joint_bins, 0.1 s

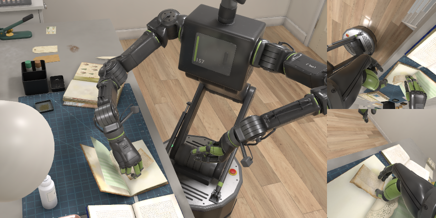R joints 64 20 -53 65 78 -79 -37, 573 -77 38, -9 -5 -99, 32 94 -8, 31, tips 15 24 124, 24 69 125, 6 70 126, -10 40 66, -21 39 60. L joints 117 49 -130 107 132 -43 150, 474 116 123, 31 -88 -35, 34 -24 91, 14, tips 15 -27 124, 15 -67 125, 7 -43 74, -10 -40 66, -22 -39 59. Torso joints 302. Camera 1280 329 1024, -69 -30 -65, -46 89 8

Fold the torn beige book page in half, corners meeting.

127 128 128 127 128 129 127 83 128 128 128 128 128 128 128 128 128 128 128 128 128 128 128 128 128 128 128 128 128 128 36 128 128 128 128 128 128 128 128 128 128 128 128 128 128 128 128
